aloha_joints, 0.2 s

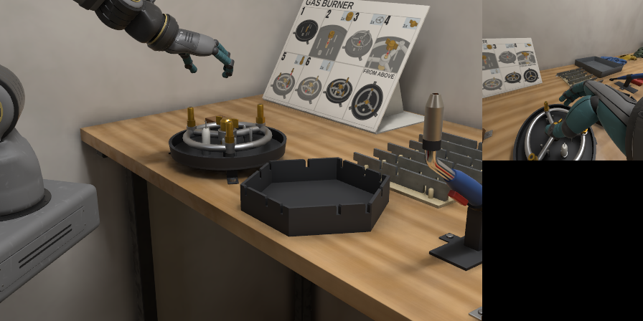R joints 59 -19 27 139 -39 5 109, 414 -209 1036, 68 6 -73, 8 -100 0, 50, tips 13 8 104, 18 70 105, 3 71 105. Torso joints 524. Base. Camera -659 -649 1255, 89 32 -33, 33 -94 -2
[1.025, -0.325, 0.470, 2.433, -0.678, 0.091, 1.899, 0.62, 0.013, 0.008, 0.104, 0.018, 0.070, 0.105, 0.003, 0.071, 0.105, 0.524, 0.000, 0.000, 0.000]

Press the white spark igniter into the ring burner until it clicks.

[1.055, -0.329, 0.468, 2.451, -0.687, 0.035, 1.909, 0.61, 0.013, 0.008, 0.104, 0.018, 0.070, 0.105, 0.003, 0.071, 0.105, 0.524, 0.000, 0.000, 0.000]
